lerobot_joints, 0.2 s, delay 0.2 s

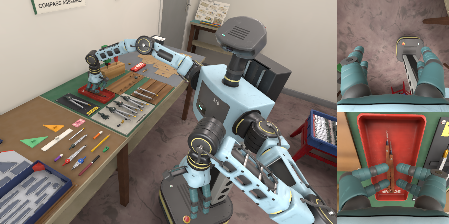R joints -62 137 4 50 156 -64 -68, 517 -555 20, 1 1 -100, 75 67 1, 12, tips 19 -15 109, 19 14 109, -19 14 109, -19 -14 109. L joints 91 72 -62 121 106 -114 142, 369 290 208, 0 0 -100, 0 -100 0, 112, tips 19 66 131, 19 -66 131, -19 -66 131, -19 66 131. Torso joints 599. Base. Camera 597 520 731, -37 -69 -62, -91 39 11
{"right_j1.pos": -61.9, "right_j2.pos": 137.4, "right_j3.pos": 4.0, "right_j4.pos": 49.8, "right_j5.pos": 155.6, "right_j6.pos": -64.2, "right_j7.pos": -68.1, "right_grip.pos": 11, "right_thumb_x.pos": 18.6, "right_thumb_y.pos": -14.6, "right_thumb_z.pos": 108.8, "right_index_x.pos": 18.6, "right_index_y.pos": 14.1, "right_index_z.pos": 108.7, "right_middle_x.pos": -18.6, "right_middle_y.pos": 14.1, "right_middle_z.pos": 109.3, "right_ring_x.pos": -18.6, "right_ring_y.pos": -14.1, "right_ring_z.pos": 109.4, "left_j1.pos": 91.1, "left_j2.pos": 72.3, "left_j3.pos": -61.6, "left_j4.pos": 120.9, "left_j5.pos": 106.1, "left_j6.pos": -114.4, "left_j7.pos": 142.1, "left_grip.pos": 100, "left_thumb_x.pos": 18.6, "left_thumb_y.pos": 66.1, "left_thumb_z.pos": 131.1, "left_index_x.pos": 18.6, "left_index_y.pos": -66.4, "left_index_z.pos": 131.0, "left_middle_x.pos": -18.6, "left_middle_y.pos": -66.1, "left_middle_z.pos": 131.0, "left_ring_x.pos": -18.6, "left_ring_y.pos": 66.1, "left_ring_z.pos": 131.0, "t1.pos": 598.9, "forward.pos": 0.0, "left.pos": 0.0, "turn_left.pos": 0.0}

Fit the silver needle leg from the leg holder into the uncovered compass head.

{"right_j1.pos": -38.3, "right_j2.pos": 128.8, "right_j3.pos": -2.4, "right_j4.pos": 76.6, "right_j5.pos": 137.5, "right_j6.pos": -58.8, "right_j7.pos": -56.0, "right_grip.pos": 11, "right_thumb_x.pos": 18.6, "right_thumb_y.pos": -13.8, "right_thumb_z.pos": 108.9, "right_index_x.pos": 18.6, "right_index_y.pos": 13.7, "right_index_z.pos": 108.8, "right_middle_x.pos": -18.6, "right_middle_y.pos": 14.1, "right_middle_z.pos": 109.4, "right_ring_x.pos": -18.6, "right_ring_y.pos": -14.0, "right_ring_z.pos": 109.5, "left_j1.pos": 91.2, "left_j2.pos": 72.3, "left_j3.pos": -61.6, "left_j4.pos": 121.0, "left_j5.pos": 106.2, "left_j6.pos": -114.5, "left_j7.pos": 142.2, "left_grip.pos": 100, "left_thumb_x.pos": 18.6, "left_thumb_y.pos": 66.1, "left_thumb_z.pos": 131.0, "left_index_x.pos": 18.6, "left_index_y.pos": -66.1, "left_index_z.pos": 131.0, "left_middle_x.pos": -18.6, "left_middle_y.pos": -66.1, "left_middle_z.pos": 131.0, "left_ring_x.pos": -18.6, "left_ring_y.pos": 66.1, "left_ring_z.pos": 131.0, "t1.pos": 598.8, "forward.pos": 0.0, "left.pos": 0.0, "turn_left.pos": 0.0}
